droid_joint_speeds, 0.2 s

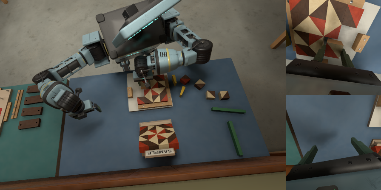R joints 142 67 -83 105 105 -112 41, 457 -382 171, -1 0 -100, 0 100 0, 110. L joints 141 9 -89 114 107 -87 -89, 349 -30 91, 0 0 -100, -24 -97 0, 47. Torso joints 313. Base. Camera 784 -107 937, -39 5 -92, 32 94 -9

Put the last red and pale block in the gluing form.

[0.02, 0.00, 0.01, 0.00, 0.01, -0.01, 0.00, 0.00, -0.08, -0.02, -0.20, 0.08, -0.17, 0.18, 0.05, 0.66, -0.006, 0.000, 0.000, 0.00]
